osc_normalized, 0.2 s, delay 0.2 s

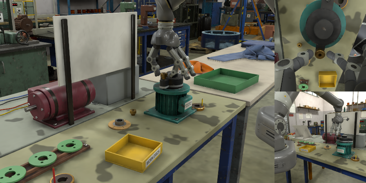R 591 268 203, 0 0 -100, -77 -64 0, 35, tips 0 -31 176, 30 114 165, 0 28 177, -30 114 165. Camera -474 720 495, 91 -29 -31, -30 -95 1

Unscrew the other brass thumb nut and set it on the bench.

[0.004, -0.006, 0.005, 0.000, 0.000, 0.000, 0.69, 0.000, 0.016, 0.003, 0.000, 0.000, 0.000, 0.000, -0.008, -0.002, 0.000, 0.000, 0.000]
